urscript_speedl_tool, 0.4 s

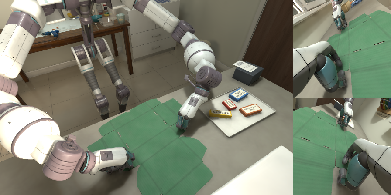R -131 640 269, 11 99 3, 95 -12 30, 5, tips 24 39 133, 27 76 134, 9 54 93. L 150 640 468, -7 99 -10, 59 12 80, 5, tips 24 -40 133, 26 -76 135, 8 -54 93. Base. Camera 1420, -3 69 72, 100 5 0

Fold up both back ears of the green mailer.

speedl(in_tool([0.004, 0.018, -0.023, 0.00, 0.00, 0.00]), a=5) # right
rq_move(244) # right
set_thumb([0.000, 0.003, 0.002]) # right
set_index([0.000, 0.002, 0.004]) # right
set_middle([0.000, 0.000, 0.000]) # right
speedl(in_tool([0.005, -0.016, -0.021, 0.00, 0.00, 0.00]), a=5) # left
rq_move(242) # left
set_thumb([0.000, 0.000, 0.000]) # left
set_index([0.000, 0.000, 0.000]) # left
set_middle([0.000, 0.000, 0.000]) # left
set_base([0.000, 0.000, 0.000])
